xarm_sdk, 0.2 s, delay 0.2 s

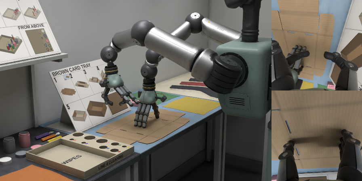R 521 -34 18, 1 0 -100, 5 100 0, 126, tips 0 -76 145, 23 75 147, 0 74 146, -23 74 147. L 622 86 104, -15 1 -99, 99 -4 -15, 36, tips 0 28 129, 23 -101 130, 0 -26 130, -23 -101 130. Base. Camera -426 1613 646, 51 -82 -25, -85 -52 -1
right.set_servo_cartesian([521.1, -33.5, 18.2, 179.9, 0.5, 177.3])
right.set_gripper_position(850)
right.move_thumb(0.0, -75.7, 144.9)
right.move_index(23.0, 74.5, 146.8)
right.move_middle(0.0, 74.3, 146.4)
right.move_ring(-23.0, 74.5, 147.1)
left.set_servo_cartesian([622.2, 85.8, 103.5, -171.5, -0.3, 87.9])
left.set_gripper_position(244)
left.move_thumb(0.0, 27.7, 128.8)
left.move_index(23.0, -101.4, 130.3)
left.move_middle(0.0, -26.2, 130.3)
left.move_ring(-23.0, -101.4, 130.3)
base.move(0.0, 0.0, 0.0)

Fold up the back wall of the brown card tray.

right.set_servo_cartesian([505.6, -33.4, 15.4, 180.4, 0.3, 177.5])
right.move_thumb(0.0, -75.3, 145.1)
right.move_index(23.0, 72.5, 146.8)
right.move_middle(0.0, 73.3, 147.4)
right.move_ring(-23.0, 73.3, 147.0)
left.set_servo_cartesian([623.0, 90.6, 75.0, -171.5, -0.3, 87.9])
left.set_gripper_position(246)
left.move_thumb(0.0, 27.7, 128.7)
left.move_index(23.0, -103.2, 129.1)
left.move_middle(0.0, -26.4, 130.4)
left.move_ring(-23.0, -103.2, 129.1)
base.move(0.0, -0.1, 0.0)
